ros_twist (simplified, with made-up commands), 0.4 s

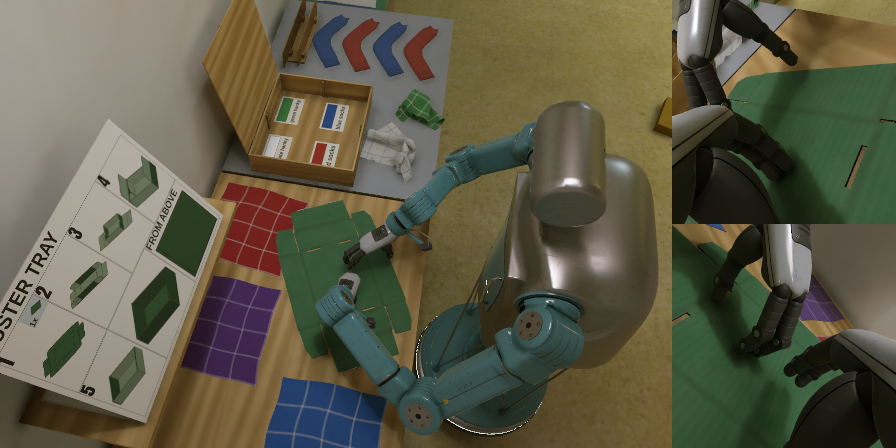R 451 -2 37, 8 4 -100, 85 51 9, 96, tips 16 -12 123, 21 106 124, 4 107 125. L 476 117 17, 0 0 -100, -4 100 0, 56, tips 15 -11 124, 21 -81 125, 4 -83 125. Base. Camera 375 628 1256, 14 -50 -85, -97 -26 0

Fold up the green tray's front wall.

right_twist: {linear: {x: 0.007, y: 0.002, z: 0.015}, angular: {x: 0.00, y: 0.00, z: 0.00}}
right_gripper: {position: 0.096}
right_thumb: {thumb_x: 0.000, thumb_y: 0.000, thumb_z: 0.000}
right_index: {index_x: 0.000, index_y: 0.000, index_z: 0.000}
right_middle: {middle_x: 0.000, middle_y: 0.000, middle_z: 0.000}
left_twist: {linear: {x: 0.000, y: 0.000, z: 0.000}, angular: {x: 0.00, y: 0.00, z: 0.00}}
left_gripper: {position: 0.056}
left_thumb: {thumb_x: 0.000, thumb_y: 0.000, thumb_z: 0.000}
left_index: {index_x: 0.000, index_y: 0.000, index_z: 0.000}
left_middle: {middle_x: 0.000, middle_y: 0.000, middle_z: 0.000}
cmd_vel: {linear: {x: 0.000, y: 0.000}, angular: {z: 0.000}}
